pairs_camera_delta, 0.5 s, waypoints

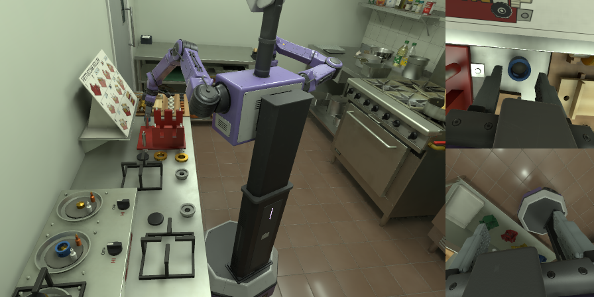R 245 -393 1589, -9 83 55, 89 32 -33, 94. L -419 -199 1548, -29 80 52, -5 -56 83, 50. Base. Camera 771, 9 -83 -55

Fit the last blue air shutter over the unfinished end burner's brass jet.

R: position x=+0 y=+0 z=+0 | L: position x=-8 y=+23 z=+13 | base forward=+0 left=+0 turn_left=+0.0
